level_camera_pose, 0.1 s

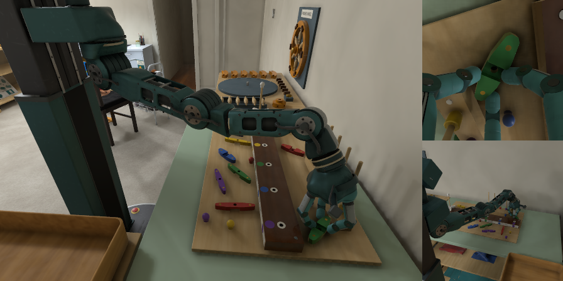R 253 443 368, 4 100 -3, -63 5 77, 28, tips 0 -24 152, 18 10 151, -19 11 152. Base. Camera 476, -1 51 86, 100 1 0
R563611342504600497437505577028t500500500i500500500m500500500 B500500500

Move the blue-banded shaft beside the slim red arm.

R563607342504600497437505577013t500505498i498499499m503498499
